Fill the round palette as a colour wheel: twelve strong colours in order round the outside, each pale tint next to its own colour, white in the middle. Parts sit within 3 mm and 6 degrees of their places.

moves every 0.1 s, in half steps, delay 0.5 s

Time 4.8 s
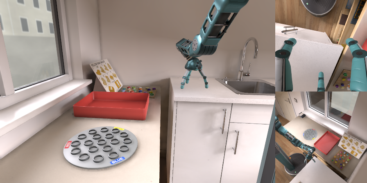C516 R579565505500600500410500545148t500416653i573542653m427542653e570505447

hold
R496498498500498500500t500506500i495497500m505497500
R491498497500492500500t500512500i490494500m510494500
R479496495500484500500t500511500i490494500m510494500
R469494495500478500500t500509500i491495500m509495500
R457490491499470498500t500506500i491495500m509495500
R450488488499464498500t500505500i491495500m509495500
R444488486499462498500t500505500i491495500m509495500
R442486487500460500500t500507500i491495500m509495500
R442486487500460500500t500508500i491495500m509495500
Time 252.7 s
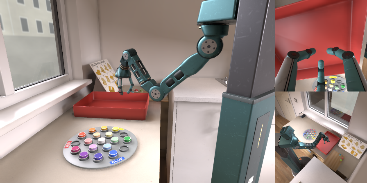C516 R476577517500600500562500421037t500473653i524514653m476514653e526567482

R535500610501516502500
R537502609503514500500
R538504607503514500500
R538508607507514503500
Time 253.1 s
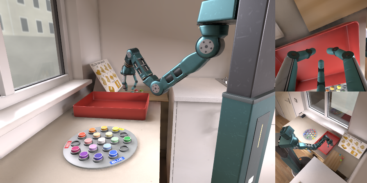C516 R482577540500600500551500414037t500473653i524514653m476514653e529562494

R538512607513512505500
R539518605516510506500
R539524602516510506500
R537532599515510504500
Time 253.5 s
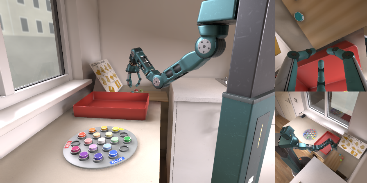C516 R489577562500600500542500409037t500473653i524514653m476514653e533555505

R534540591515508504500
R526544572512506504500
R519546552509504503500
R509540530
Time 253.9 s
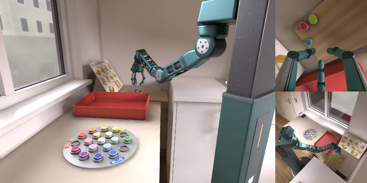C516 R497580584497600507534508406037t500473653i524514653m476514653e539549513

R503530515506500501500
R499516506
hold
hold
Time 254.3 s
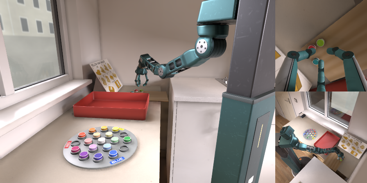C516 R504588601495599515529516405037t500473653i524514653m476514653e542544519

hold
R500512500497500500500
R500522500494500499500
R500526500
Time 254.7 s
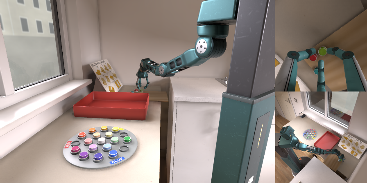C516 R505594605495598518528519406037t500473653i524514653m476514653e543544519

R499522498497500500500
R500516500
R500508500
R503506493497500500500
R502502486494500499500
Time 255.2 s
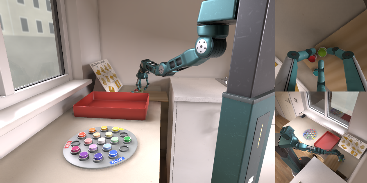C516 R505597605495599516528516405037t500473653i524514653m476514653e542542520

R505500479491500497500
R506498474488500496500
R508498470485500496500
R508498470485500496500
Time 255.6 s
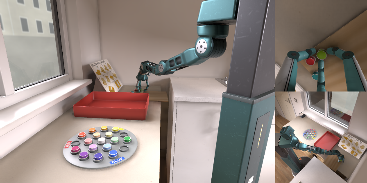C516 R505600604495599515528516405037t500473653i524514653m476514653e542541520

R507498475488500496500
R506500484492500496500
R503500493496500498500
R500500503
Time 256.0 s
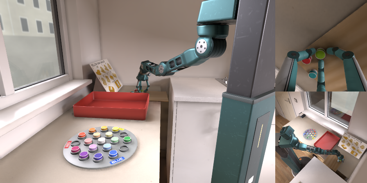C516 R506600600497600508528508404037t500473653i524514653m476514653e543543520

hold
hold
hold
Rt500503500i498499500m503498500
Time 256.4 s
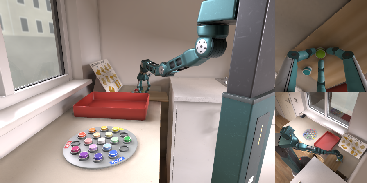C516 R507600595500600501529501404037t500473653i524514653m476514653e543543519

R500498500t500505500i496497500m505497500
Rt500505500
Rt500505500i496497500m505497500
Rt500501500i499500500m505497500
Rm505497500
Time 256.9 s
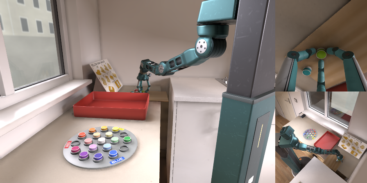C516 R507599596500600500529500404037t500474653i523513652m477513653e542542520

Rm503498499
Rt500507498i493496497m505497497
Rt500510496i488493495m509495495
Rt500510496i488493495m509495495
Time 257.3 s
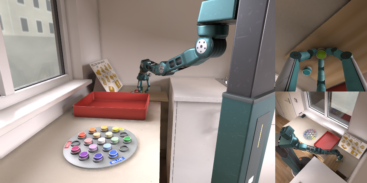C516 R507599596500600500529500404027t500478653i521512653m483510653e542542520

hold
Ri489493495
R500498500i489493495
R498490501i489493495
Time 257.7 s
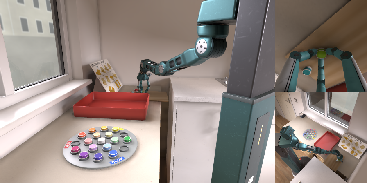C516 R507599596500600500529500404025t500479653i520512653m484509652e542542520

R496480498
R491468491
R484460484500498500500
R472452473500496500500
R457448459500494500500
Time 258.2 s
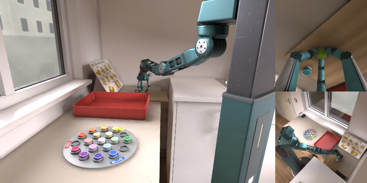C516 R507599596500600500529500404025t500479653i520512653m485509652e542542520

R442450445499492498500
R430452434497490500500
R424460426498488501500
R423468422500488500500
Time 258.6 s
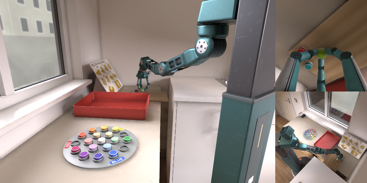C516 R505592594500600501529501404025t500479653i520512653m485509652e541543519

R425476421500488500500i489492495
R424482419500488500500t500509496i489492494m509495495
R424490416498488501500i489492494
R428494414499486498500i489492494
